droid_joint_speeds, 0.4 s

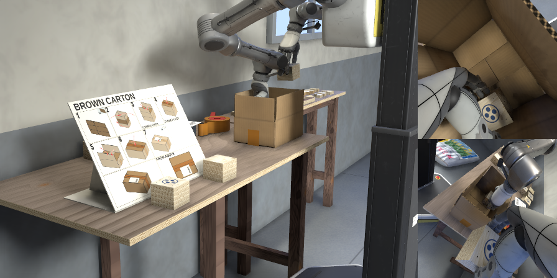R joints 23 68 -25 131 83 -79 -42, 483 -318 259, 14 -24 -96, -5 97 -25, 68, tips 12 9 134, 26 93 136, 8 94 135, -11 93 131. L joints 66 18 -96 104 57 -82 25, 453 -9 92, -2 69 -72, -20 70 68, 77, tips 11 -4 133, 24 -98 136, 7 -98 135, -11 -98 131. Torso joints 842. Base. Camera -648 1622 485, 61 -75 -24, -78 -63 0

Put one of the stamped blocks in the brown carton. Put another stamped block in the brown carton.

[0.01, -0.01, -0.01, 0.01, 0.00, -0.01, 0.02, 0.48, 0.001, 0.005, -0.001, -0.001, -0.005, -0.002, 0.000, 0.000, 0.000, 0.000, 0.000, 0.000, 0.07, 0.33, 0.24, 0.54, -0.09, 0.18, 0.02, 0.26, 0.000, 0.000, 0.000, 0.000, 0.000, 0.000, 0.000, 0.000, 0.000, 0.000, 0.000, 0.000, -0.001, 0.000, 0.000, 0.000]
